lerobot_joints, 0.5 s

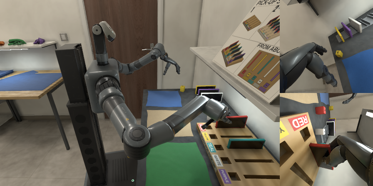R joints 24 74 -22 108 88 -37 -70, 659 -306 879, 73 -8 -68, 17 98 6, 6, tips 17 34 124, 24 56 126, 6 57 124, -14 43 56. L joints 29 59 -11 128 51 -96 45, 549 258 952, 0 0 -100, -100 0 0, 96, tips 17 13 122, 29 -106 123, 6 -107 125, -18 -107 121. Torso joints 520. Base. Camera 140 -881 1379, 11 89 -45, 99 -15 -5
{"right_j1.pos": 23.9, "right_j2.pos": 74.2, "right_j3.pos": -21.7, "right_j4.pos": 108.1, "right_j5.pos": 88.4, "right_j6.pos": -36.5, "right_j7.pos": -70.0, "right_grip.pos": 6, "right_thumb_x.pos": 16.6, "right_thumb_y.pos": 34.3, "right_thumb_z.pos": 123.8, "right_index_x.pos": 24.3, "right_index_y.pos": 56.2, "right_index_z.pos": 125.7, "right_middle_x.pos": 5.6, "right_middle_y.pos": 56.8, "right_middle_z.pos": 124.3, "right_ring_x.pos": -13.6, "right_ring_y.pos": 42.8, "right_ring_z.pos": 56.5, "left_j1.pos": 29.2, "left_j2.pos": 59.2, "left_j3.pos": -11.1, "left_j4.pos": 127.8, "left_j5.pos": 51.0, "left_j6.pos": -95.6, "left_j7.pos": 44.9, "left_grip.pos": 100, "left_thumb_x.pos": 16.9, "left_thumb_y.pos": 12.6, "left_thumb_z.pos": 122.0, "left_index_x.pos": 29.1, "left_index_y.pos": -106.0, "left_index_z.pos": 123.5, "left_middle_x.pos": 5.6, "left_middle_y.pos": -106.9, "left_middle_z.pos": 124.6, "left_ring_x.pos": -18.0, "left_ring_y.pos": -107.0, "left_ring_z.pos": 121.0, "t1.pos": 520.2, "forward.pos": 0.0, "left.pos": 0.0, "turn_left.pos": 0.0}

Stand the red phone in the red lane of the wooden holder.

{"right_j1.pos": 23.4, "right_j2.pos": 73.4, "right_j3.pos": -22.2, "right_j4.pos": 107.6, "right_j5.pos": 87.9, "right_j6.pos": -35.8, "right_j7.pos": -70.8, "right_grip.pos": 0, "right_thumb_x.pos": 22.9, "right_thumb_y.pos": 68.2, "right_thumb_z.pos": 107.8, "right_index_x.pos": 22.3, "right_index_y.pos": 34.2, "right_index_z.pos": 115.7, "right_middle_x.pos": 5.6, "right_middle_y.pos": 42.1, "right_middle_z.pos": 116.0, "right_ring_x.pos": -13.5, "right_ring_y.pos": 42.9, "right_ring_z.pos": 56.5, "left_j1.pos": 29.2, "left_j2.pos": 59.2, "left_j3.pos": -11.0, "left_j4.pos": 127.8, "left_j5.pos": 51.0, "left_j6.pos": -95.6, "left_j7.pos": 45.0, "left_grip.pos": 100, "left_thumb_x.pos": 16.8, "left_thumb_y.pos": 12.6, "left_thumb_z.pos": 122.0, "left_index_x.pos": 29.1, "left_index_y.pos": -105.9, "left_index_z.pos": 123.5, "left_middle_x.pos": 5.6, "left_middle_y.pos": -106.9, "left_middle_z.pos": 124.6, "left_ring_x.pos": -18.0, "left_ring_y.pos": -107.0, "left_ring_z.pos": 121.0, "t1.pos": 520.3, "forward.pos": 0.0, "left.pos": 0.0, "turn_left.pos": 0.0}
